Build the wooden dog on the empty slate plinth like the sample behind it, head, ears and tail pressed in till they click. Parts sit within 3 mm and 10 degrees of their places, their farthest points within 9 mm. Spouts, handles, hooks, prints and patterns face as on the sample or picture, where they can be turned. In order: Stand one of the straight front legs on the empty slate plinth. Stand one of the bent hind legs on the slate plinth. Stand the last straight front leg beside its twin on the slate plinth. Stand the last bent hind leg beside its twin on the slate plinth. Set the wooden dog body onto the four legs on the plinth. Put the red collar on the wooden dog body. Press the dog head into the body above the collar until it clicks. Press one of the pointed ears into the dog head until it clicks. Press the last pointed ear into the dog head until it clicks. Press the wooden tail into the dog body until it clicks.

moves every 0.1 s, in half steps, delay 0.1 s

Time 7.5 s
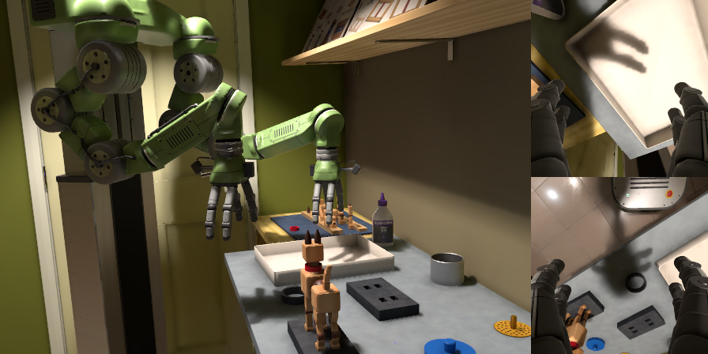C509 R482568507500600500534500594126t518426647i518574647m482574647r482426647e414533528 L542582580500600500466500406126t518573647i518427647m482427647r482573647e473534611

R573492500500460500500 L538484568500450500500t500491500i500511500m500511500r500489500
R580488497500454498500 L540488579500440500500t500494500i500511500m500511500r500489500
R581486493500452498500 L537490581500434500500t500495500i500511500m500511500r500489500
R580484487498448498500e577492480 L534492578502430498500t500495500i500511500m500511500r500489500e515498509
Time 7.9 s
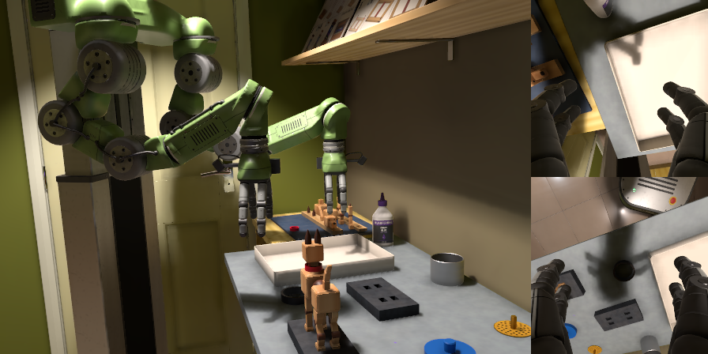C509 R496567506499600501508500600126t518426647i518574647m482574647r482426647e426530525 L549578593499600500498500400101t518559647i518442647m482442647r482558647e477533613

R577480482498446498500e577488480 L528494575502430500500t500493500i500511500m500511500r500489500e524502515
R574478476501444496500 L525494570502432500500t500492500i500511500m500511500r500489500
R571474469500442498500 L524496568502432500500t500492500i500511500m500511500r500488500
R568472462500442498500 L522496565502430498500t500491500i500512500m500512500r500488500
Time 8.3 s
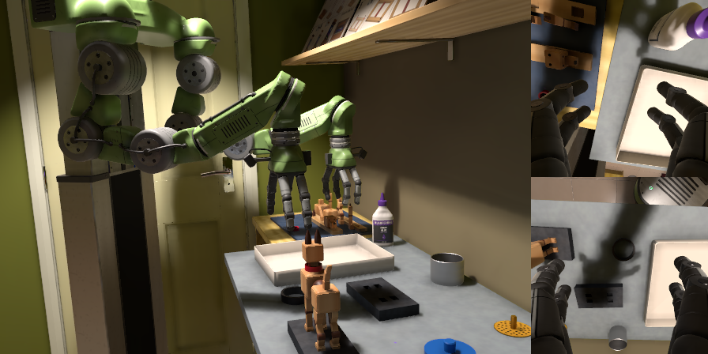C509 R512563503499600500471499596126t518426647i518574647m482574647r482426647e442527521 L555577608499600500546500411079t518551647i518456647m482456647r482544647e481534616

R563468457500442498500 L520496565500430498500t500491500i500510500m500510500r500490500
R555466449501440496500 L516496564500432500500t500491500i500505500m500505500r500495500
R547462444499440496500 L515496562502432500500t500490500i500503500m500503500r500497500
R540462439498442498500 L513496560502432500500t500497499i500506499m500506499r500494499
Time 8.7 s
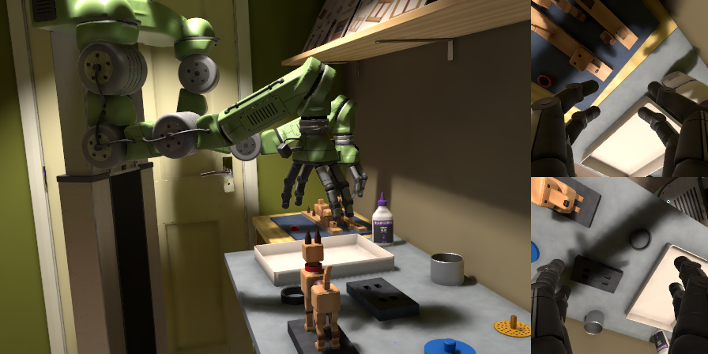C509 R525557495499600501434499575126t518426647i518574647m482574647r482426647e456518515 L560577622500600500583500444056t518540647i518468647m482468647r482532647e486535620

R535460435498444498500 L513496561500432498500t500487497i500522494m500522494r500479494e521500520
R528460430498446498500 L510496563500432498500t500496500i500501500m500501500r500500499e520498522
R521460433498450498500 L508496563502430500500t500490499i500508498m500508498r500492498e520500522
R513466443500460498500e526470468 L507498560502430500500t500502501i500489502m500489502r500511502e520502522
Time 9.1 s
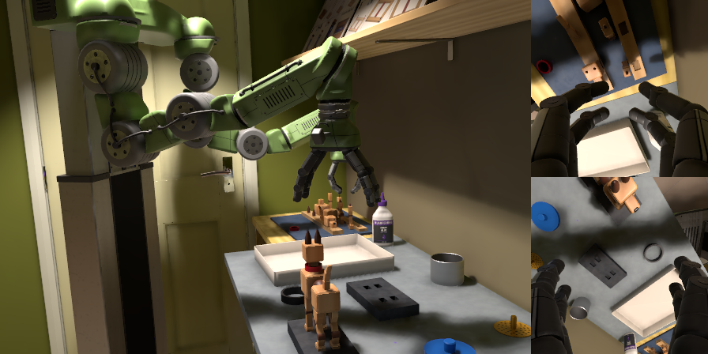C509 R533550481499600500410499544126t518426647i518574647m482574647r482426647e464508509 L563576635500600500599500489032t518529645i518480644m482480644r482520644e490535624

R508474457500472498500e521484474 L506496562500430500500r500508502e516498523
R503486476498486500500e513496486 L504496562500432498500r500508502e516492523
R498492491498494500500 L504494564502432500500e515494525
L502496565502432500500
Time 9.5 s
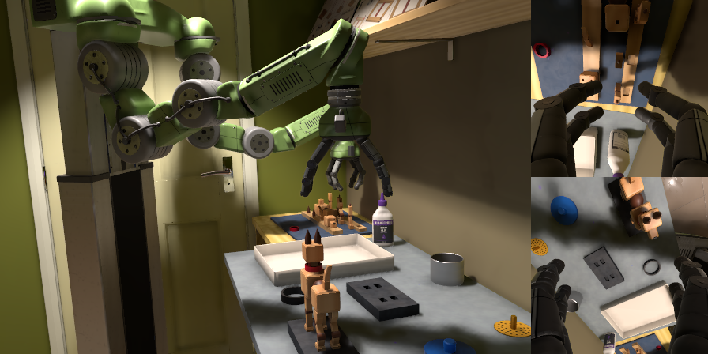C509 R536545472500600500403499523126t518426647i518574647m482574647r482426647e469503503 L565576647500600500592501538043t518530646i518471646m482471646r482530646e493534629

L501496567500430500500
L501496569500430498500
R498500500 L499496569502432498500
L496496573502432500500
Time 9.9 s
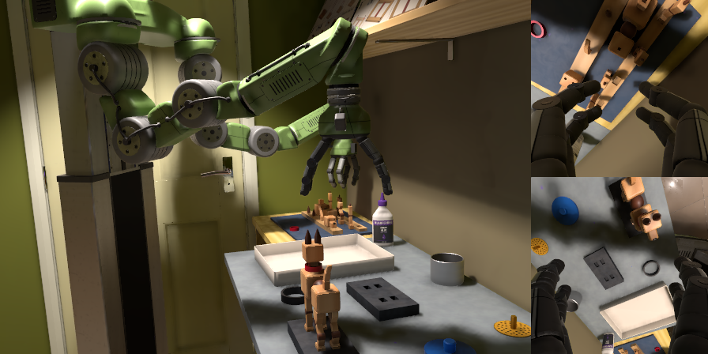C509 R536544472500600500402500522126t518426647i518574647m482574647r482426647e468503503 L566575661499600499563501578044t518530646i518470646m482470646r482530647e497535635

L496498575500432500500
L492498582500430500500
L490500586502432498500
L487502589502436498500
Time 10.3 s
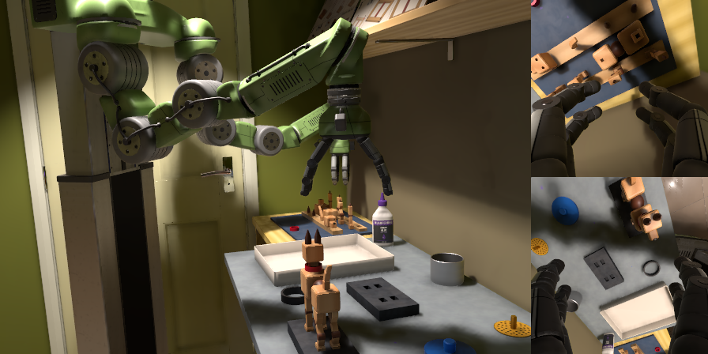C509 R536544472500600500403500522126t518426647i518574647m482574647r482426647e469503503 L565575677499600499519501598045t518530646i518470646m482470646r482530647e500535643

L486506585500442500500
L488510563500456500500
L491514537502472498500
L493510515502488498500
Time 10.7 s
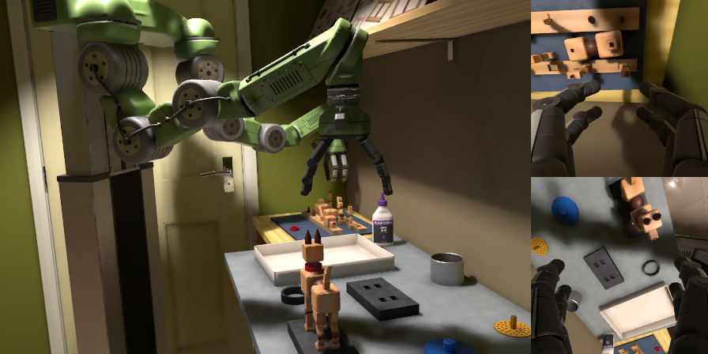C509 R536544473500600500403500522126t518426647i518574647m482574647r482426647e469503503 L563577694499600499478501598045t518530646i518470646m482470646r482530647e502534652

hold
hold
hold
hold
